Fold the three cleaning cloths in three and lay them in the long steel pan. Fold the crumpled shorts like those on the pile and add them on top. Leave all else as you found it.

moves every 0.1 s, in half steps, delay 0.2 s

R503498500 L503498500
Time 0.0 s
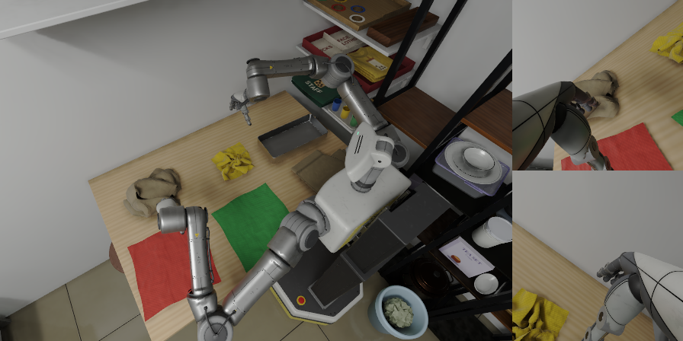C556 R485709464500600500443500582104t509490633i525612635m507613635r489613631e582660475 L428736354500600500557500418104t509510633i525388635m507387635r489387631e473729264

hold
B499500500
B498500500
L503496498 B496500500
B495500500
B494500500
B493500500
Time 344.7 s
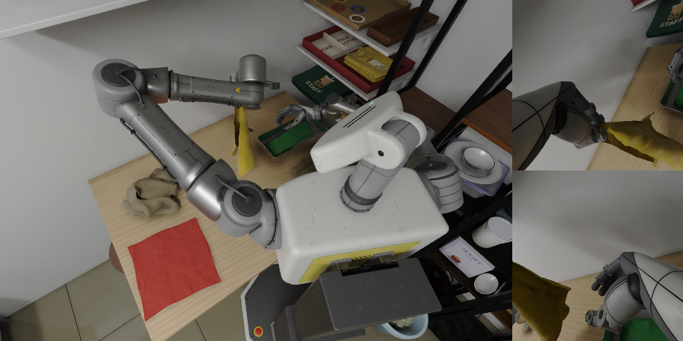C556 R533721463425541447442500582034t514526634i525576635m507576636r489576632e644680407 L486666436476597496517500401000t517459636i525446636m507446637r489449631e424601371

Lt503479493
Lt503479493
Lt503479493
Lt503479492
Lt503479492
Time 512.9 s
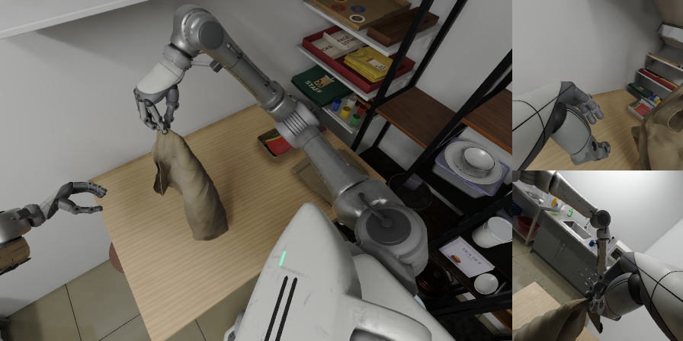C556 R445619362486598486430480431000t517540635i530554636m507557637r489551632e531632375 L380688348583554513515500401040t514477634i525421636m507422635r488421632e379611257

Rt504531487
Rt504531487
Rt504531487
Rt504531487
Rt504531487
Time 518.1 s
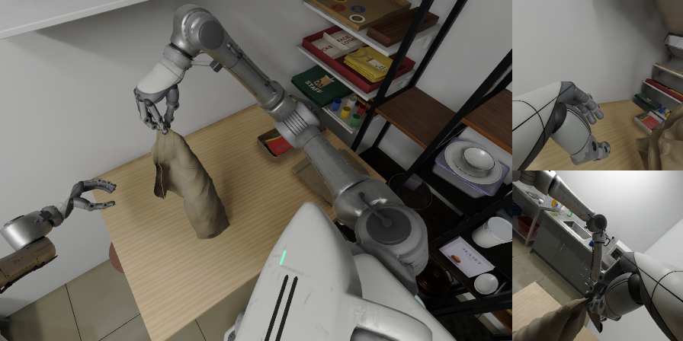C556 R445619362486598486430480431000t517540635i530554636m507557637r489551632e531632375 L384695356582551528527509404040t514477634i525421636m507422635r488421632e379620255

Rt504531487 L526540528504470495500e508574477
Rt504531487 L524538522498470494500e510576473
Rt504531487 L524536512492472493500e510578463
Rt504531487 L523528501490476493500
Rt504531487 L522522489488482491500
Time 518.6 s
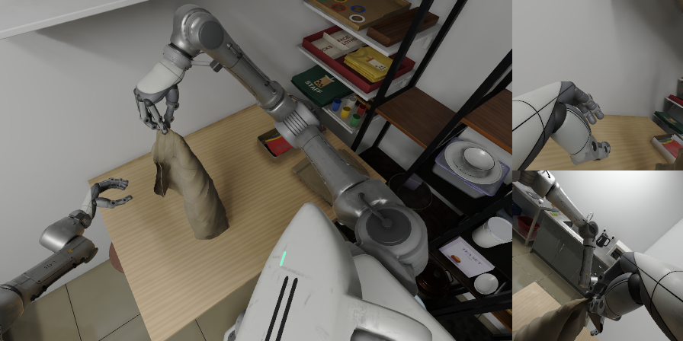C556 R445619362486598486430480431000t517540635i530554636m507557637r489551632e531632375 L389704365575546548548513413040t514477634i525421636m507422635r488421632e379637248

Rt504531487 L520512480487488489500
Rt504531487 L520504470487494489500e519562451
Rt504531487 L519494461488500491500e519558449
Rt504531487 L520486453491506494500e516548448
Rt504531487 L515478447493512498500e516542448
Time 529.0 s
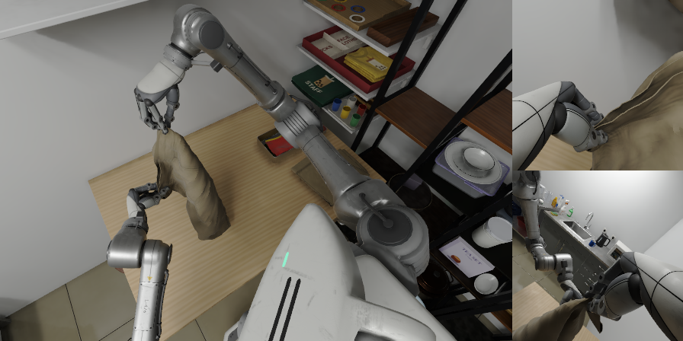C556 R445619362486598486430480431000t517540635i530554636m507557637r489551632e531632375 L430680355553540574581500442000t516461635i526445636m507446637r488448632e434703224

Rt504531487 Lt503475491i496513495m499509495
Rt504531487 Lt504469487i496517493m499511494
Rt504531487 Lt504470487
Rt504531487 Lt504470487
Rt504531487 Lt504470488
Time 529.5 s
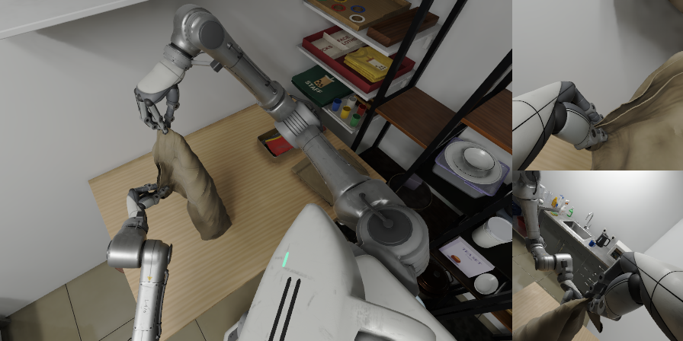C556 R445619362486598486430480431000t517540635i530554636m507557637r489551632e531632375 L430680355553540574581500442000t517459635i523445636m508446637r488449632e434703224

Rt504531487 Lt504470487
Rt504531487 Lt504470487
Rt504531487 Lt504470487
Rt504531487 Lt504470487
Rt504531487 Lt504470487
Rt504531487 Lt504470487
Rt504531487 Lt504470487
Rt504531487 Lt504469488
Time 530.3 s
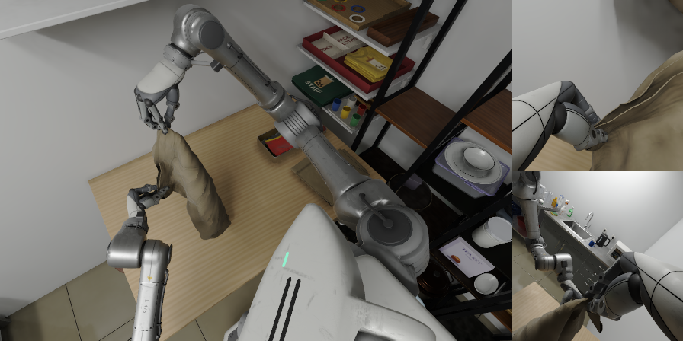C556 R445619362486598486430480431000t517540635i530554636m507557637r489551632e531632375 L430680355553540574581500442000t517460635i519445636m508448636r488449632e434703224

Rt504531487 Lt504469488
Rt504531487 Lt504469487
Rt504531487 Lt504470487
Rt504531487 Lt504470487
Rt504531487 Lt504470487
Rt504531487 Lt504469487
Rt504531487 Lt504469487
Rt504531487 Lt504469487
Rt504531487 Lt504469487
Rt504531487 Lt504469487
Rt504531487 Lt504469487
Rt504531487 Lt504469487
Rt504531487 Lt504469487
Rt504531487 L500496497t504469487
R503498498t504531487 L495492494498502504500t504469487e477490499
R504498499t504531487 L489488488496502508500t504469487e463486497
R506500501498502501500t504531487 L483482483493504510500t504469487
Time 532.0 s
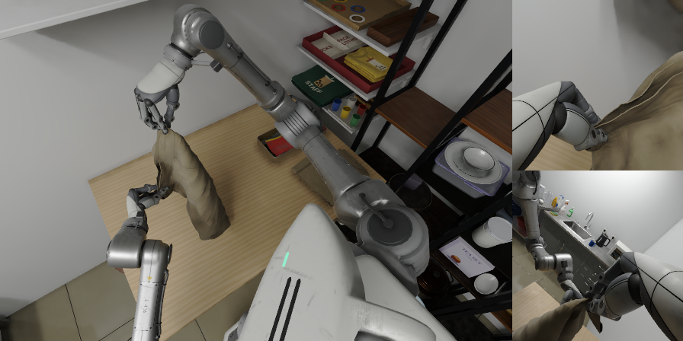C556 R445619362486598486430480431000t517540635i530554636m507557637r489551632e531632375 L429680355553541574581500442000t517460635i519445636m508448636r488449632e434703225

R508502501t504531487 L477478479491504512500t504469487
R510504503498502501500t504531487 L476474478491506514500t504469487
R510504503498502501500t504531487 L476472478491506514500t504469487
R510506503498504501500t504531487 L476470478490506517500t504469487
R510506503497504502500t504531487 L477470479490506517500t504469487
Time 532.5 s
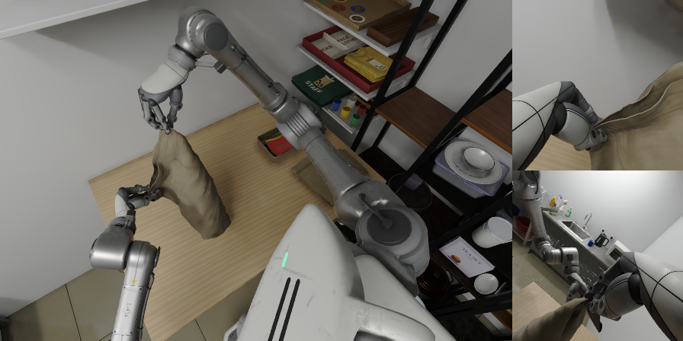C556 R447620363484598485429479433000t517540635i530554636m507557637r489551632e533633376 L424676350551551569579504439000t517460635i519445636m508448636r488449632e422698223

R511506504t504531487 L480470480489504516500t504469487
R514506505497502502500t504531487 L481468481489504516500t504469487
R514506505t504531487 L483466483492504516500t504469487
R514508505497502502500t504531487 L484468485492504516500t504469487
R514508505497504502500t504531487 L485466483490504517500t504469487
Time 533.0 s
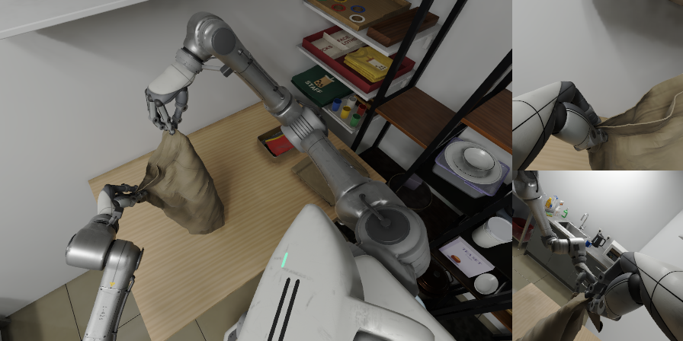C556 R449622365482597483428476435000t517540635i530554636m507557637r489551632e536636376 L418669345545564562575509435000t517460635i519445636m508448636r488449632e409689222

R515510507498504504500t504531487 L487466482487504517500t504469487
R515510507498502504500t504531487 L488464484489504516500t504469487
R516512508497502502500t504531487 L489464486490504517500t504469487
R516512508495502504500t504531487 L491464487490504517500t504469487
R516512508496502505500t504531487 L491462487490502517500t504469487
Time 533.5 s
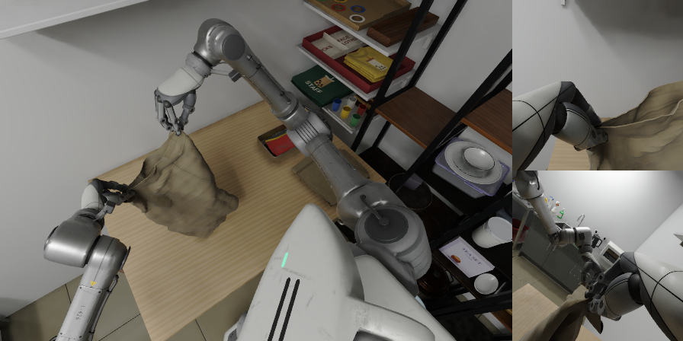C556 R452625367479596482427472438000t517540635i530554636m507557637r489551632e541641375 L413661341537575554571514431000t517461635i519445636m508448636r488449632e398679224

R515512507496502505500t504531487 L492460489490502517500t504469487
R515512507496502505500t504531487 L494460489490502517500t504469487
R514514505495502504500t504531487 L497462490490502517500t504469487e470452520
R512514506495504504500t504531487 L497460490493500518500t504469487e473452520
R511514504496504505500t504530487 L498460491493500518500t504469487
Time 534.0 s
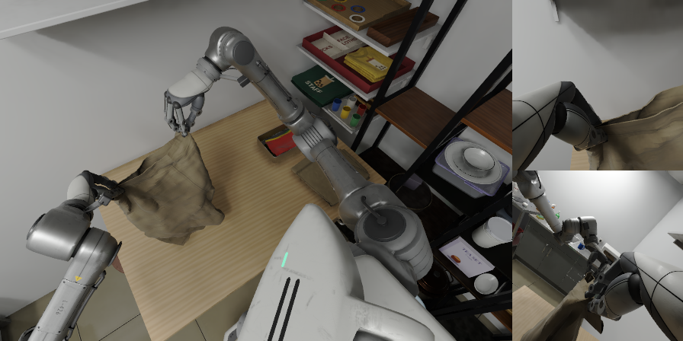C556 R455629370474594479427466440000t517540635i530554636m507557637r489551632e545646375 L410652338526585547567519429000t517461635i519445636m508448636r488449632e390668228

R510512503496504505500t504530487 L500460493493500518500t504469487
R510512503496502505500t504531487 L500458493493500518500t504469487
R510514503496502505500t504531487 L500456493494500519500t504469487
R510514503496504505500t504530487 L501458494494500519500t504469487
R508512501496504505500t504530487 L504464495495498516500t504469487
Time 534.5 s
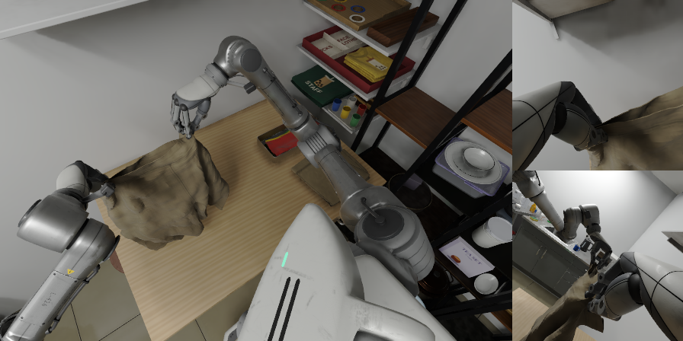C556 R456633371469592476427461444000t517540635i530554636m507557637r489551632e549651373 L409642336512590541564525427000t517461635i519445635m508448636r488449632e384657234

R507510500496502505500t504530487 L504470495497498512500t504469487
R504506499t504530487 L503478498499500508500t504469487
R503502498498502501500t504530487 L502486496498500504500t504469487
Rt504530487 Lt504469487
R503496498500500500500t504530487 Lt504469487
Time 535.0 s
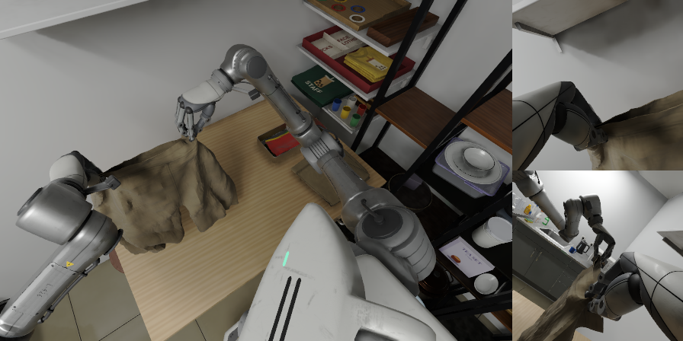C556 R458636372465590474427457447000t517540635i530554636m507557637r489551632e552656371 L408635336501592538561530427000t517461635i519445635m508448636r488449632e381649239

Rt504530487 Lt504469487
Rt504530487 Lt504469487
Rt504530487 L502498499t504469487
Rt504530487 Lt504469487
Rt504530487 Lt504469487
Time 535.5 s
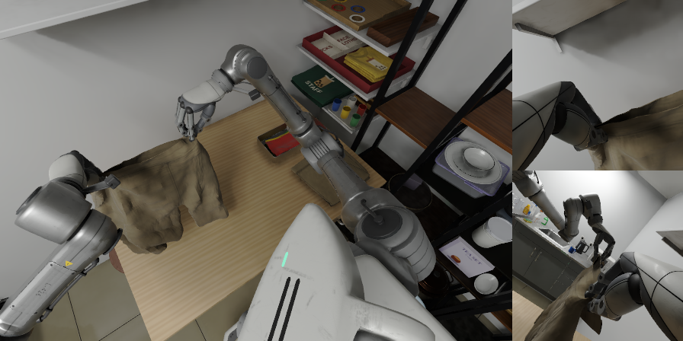C556 R458636372465590474427457447000t517540635i530554636m507557637r489551632e553656371 L408635336500593538562529427000t517461635i519445635m508448636r488449632e381648240

Rt504530487 Lt504469487
Rt504530487 Lt504469487
Rt504530487 Lt504469487
Rt504530487 Lt504469487
Rt504530487 Lt504469487
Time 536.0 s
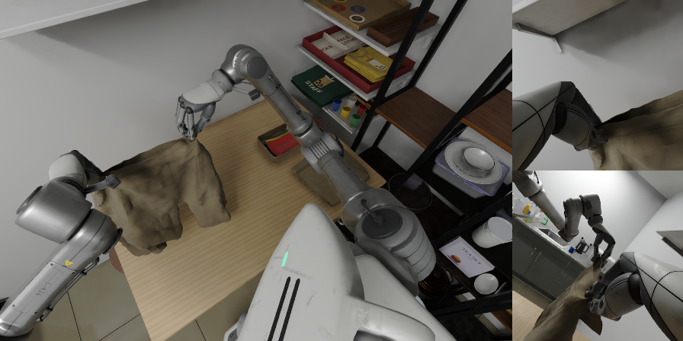C556 R458636372465590474427457447000t517540635i530554636m507557637r489551632e553656371 L408635336500593538562529427000t517461635i519445635m508448636r488449632e381648240

Rt504530487 Lt504469487
Rt504530487 Lt504469487
Rt504530487 Lt504469487
Rt504530487 Lt504469487
Rt504530487 Lt504469487
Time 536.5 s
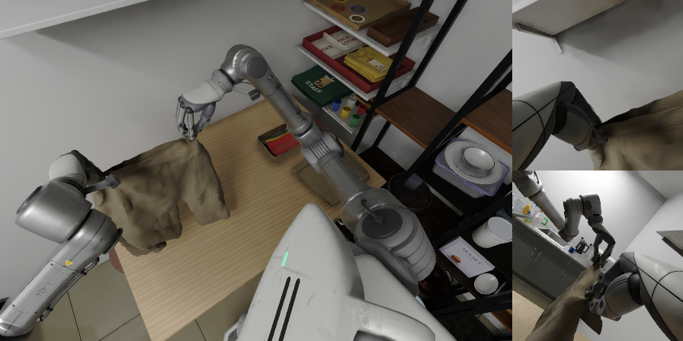C556 R458636372465590474427457447000t517540635i530554636m507557637r489551632e553656371 L408635336500593538562529427000t517461635i519445635m508448636r488449632e381648240

Rt504530487 Lt504469487
Rt504530487 Lt504469487
Rt504530487 Lt504469487
Rt504530487 Lt504469487
Rt504530487 Lt504469487
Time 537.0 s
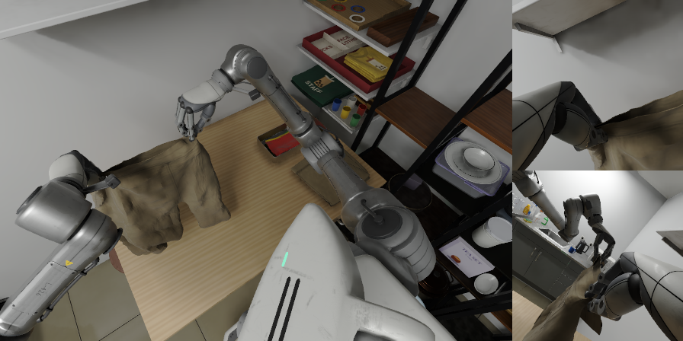C556 R458636372465590474427457447000t517540635i530554636m507557637r489551632e553656371 L408635336500593538562529427000t517461635i519445635m508448636r488449632e381648240

Rt504530487 Lt504469487
Rt504530487 Lt504469487
Rt504530487 Lt504469487
Rt504530487 Lt504469487
Rt504530487 Lt504469487
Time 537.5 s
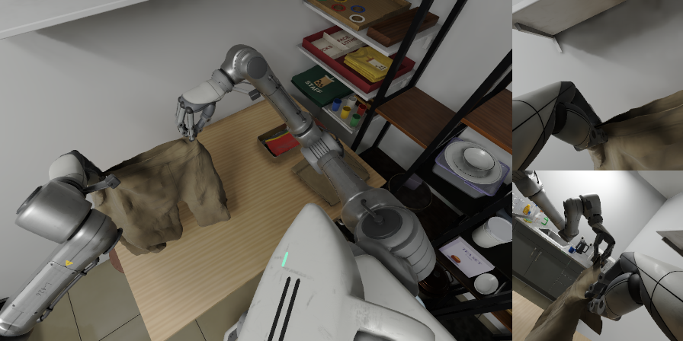C556 R458636372465590474427457447000t517540635i530554636m507557637r489551632e553656371 L408635336500593538562529427000t517461635i519445635m508448636r488449632e381648240

Rt504530487 Lt504469487
Rt504530487 Lt504469487
Rt504530487 Lt504469487
Rt504530487 Lt504469487
Rt504530487 Lt504469487
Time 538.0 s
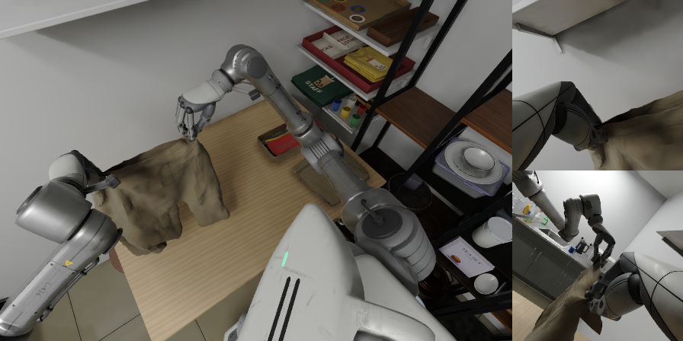C556 R458636372465590474427457447000t517540635i530554636m507557637r489551632e553656371 L408635336500593538562529427000t517461635i519445635m508448636r488449632e381648240

Rt504530487 Lt504469487
Rt504530487 Lt504469487
Rt504530487 Lt504469487
Rt504530487 Lt504469487
Rt504530487 Lt504469487
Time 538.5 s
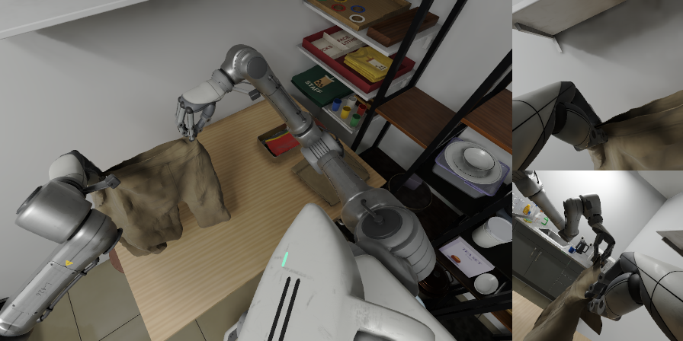C556 R458636372465590474427457447000t517540635i530554636m507557637r489551632e553656371 L408635336500593538562529427000t517461635i519445635m508448636r488449632e381648240

Rt504530487 Lt504469487
Rt504530487 Lt504469487
Rt504530487 Lt504469487
Rt504530487 Lt504469487
R500498497t504530487 Lt504469487
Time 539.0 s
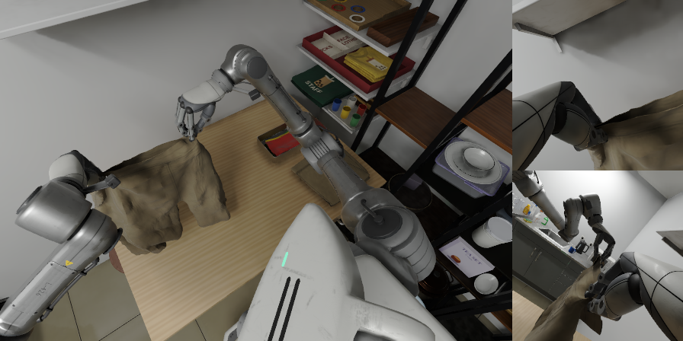C556 R458636372465590474427457447000t517540635i530554636m507557637r489551632e553656371 L408635336500593538562529427000t517461635i519445635m508448636r488449632e381648240

R500504497498500501500t504530487 L504494499t504469487
R499512498498500504500t504530487 L505490504501502502500t504469487
R497522500495502506500t504530487 L509486508t504469487
R496530501494502509500t504530487 L511484512501502504500t504469487
R494536499494502509500t504530487 L512480513t504469487
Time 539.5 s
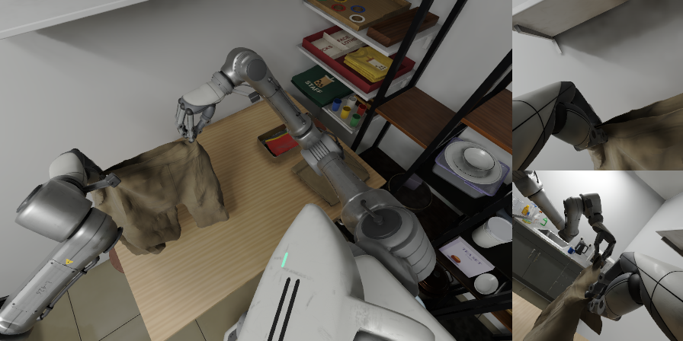C556 R457638372463589473428455448000t517540635i530554636m507557637r489551632e553658370 L409634336500593538561530427000t517461635i519445635m508448636r488449632e381648240

R494538499494502509500t504530487 L513478515t504469487
R493540500493502510500t504530487 L513478515502502503500t504469487
R493540500493502510500t504530487 L513478515t504469487
R493540500493502510500t504530487 L512478516501502504500t504469487
R493540500493504510500t504530487 L512478516t504469487
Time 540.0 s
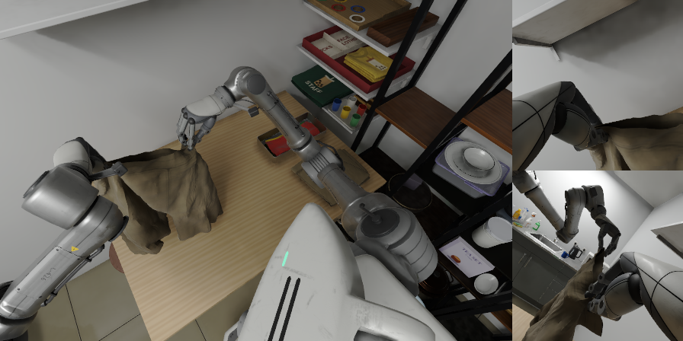C556 R454648372455584469431446452000t517540635i530554636m507557637r489551632e554667365 L411630341498592539559532426000t517461635i519445635m508448636r488449632e382644247

R494538499494504509500t504530487 L512478513501502504500t504469487
R494534499494502509500t504530487 L511480512t504469487
R495528496496502508500t504530487 L509482508t504469487
R496520498496502505500t504530487 L508486507501502502500t504469487
R499510498t504530487 Lt504469487
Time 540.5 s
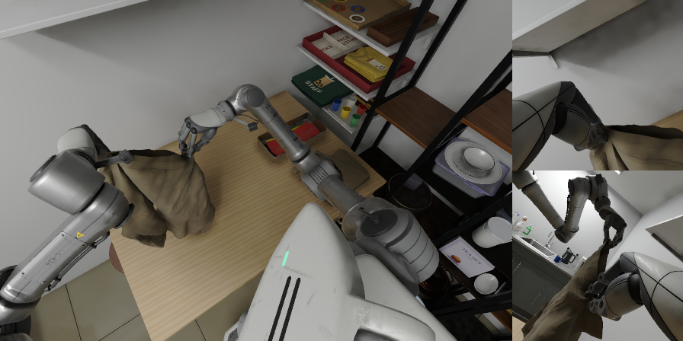C556 R452658373448578465435437457000t517540635i530554636m507557637r489551632e555675358 L414625345496592539557534425000t517461635i519445635m508448636r488449632e383640253

Rt504530487 Lt504469487
Rt504530487 Lt504469487
Rt504530487 Lt504469487
Rt504530487 Lt504469487
R500500497501500502500t503525490i492488495m499492495r500504500 Lt504469487
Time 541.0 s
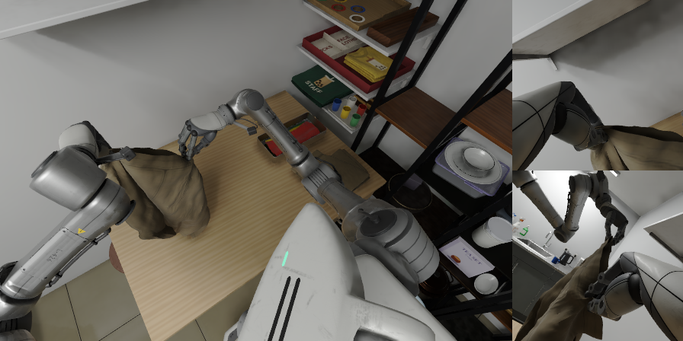C556 R451660373446577464436436459000t517540635i530554636m507557637r489551632e555677357 L414624346495592539556535425000t517461635i519445635m508448636r488449632e383639254

Rt500506496i495503499m500506498r500515502 Lt504469487
Rt497486499i497521501m500518499r500525501 Lt504469487
Rt497479499i498523499m500523500r500526501 Lt504469487
Rt496477500i498521499m500519500r500515499 Lt504469487
Rt498489500i499510499m500508500r500507498 Lt504469487
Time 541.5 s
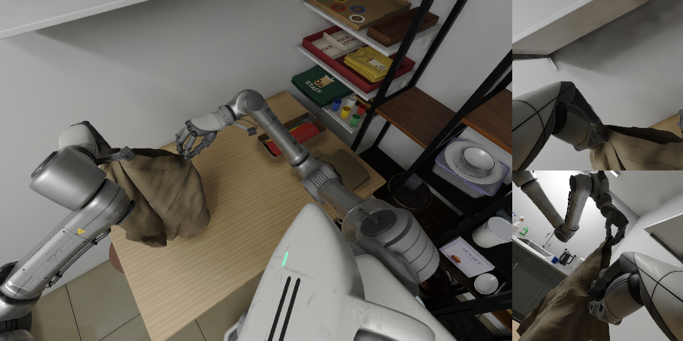C556 R451661373446576465436435458017t516535634i526567636m507569636r489570633e555677356 L414624346495592539556535425000t517461635i519445635m508448636r488449632e383639254

Rt500497500 Lt504469487
Rt500501500 Lt504469487
Lt504469487
Rt500501500 Lt504469487
Lt504469487
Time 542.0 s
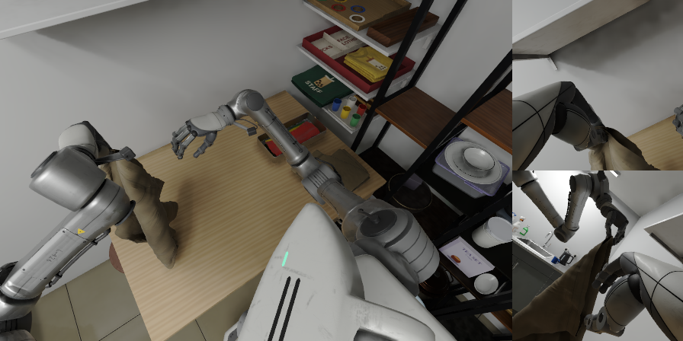C556 R451661373446576465436435458046t513520634i525582635m507581636r489581631e555677356 L414624346495592539556535425000t517461635i519445635m508448636r488449632e383639254

Lt504469487
Lt504469487
Lt504469487
Lt504469487
Lt504469487
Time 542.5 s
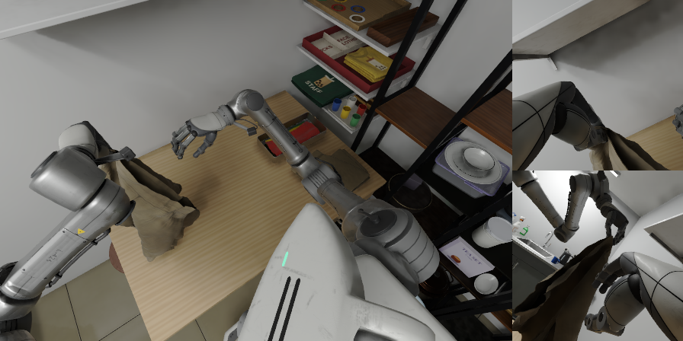C556 R451661373446576465436435458045t514520634i525582635m507581636r489582631e555677356 L414624346495592539556535425000t517461635i519445635m508448636r488449632e383639254

Lt504469487
Lt504469487
Lt504469487
Lt504469487
Lt504469487
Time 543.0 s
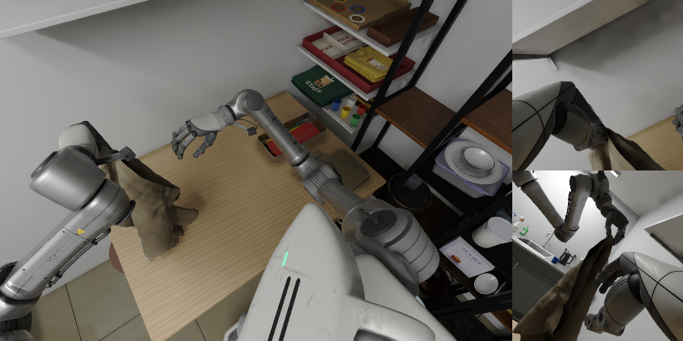C556 R451661373446576465436435458045t514520634i525582635m507581636r489582631e555677356 L414624346495592539556535425000t517461635i519445635m508448636r488449632e383639254

Lt504469487
Lt504469487
Lt504469487
Lt504469487
Lt504469487
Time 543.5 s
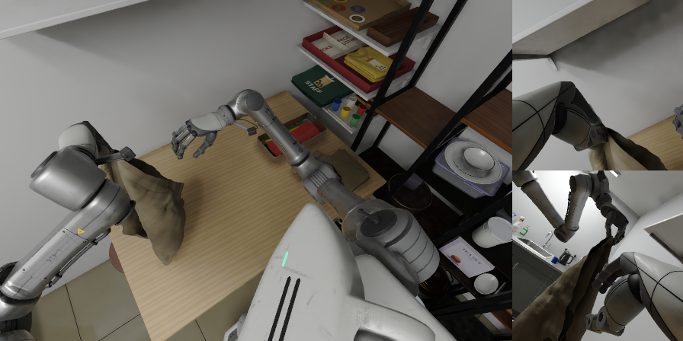C556 R451661373446576465436435458045t514520634i525582635m507581636r489582631e555677356 L414624346495592539556535425000t517461635i519445635m508448636r488449632e383639254

Lt504469487
Lt504469487
Lt504469487
R502496496 Lt504469487
Lt504469487
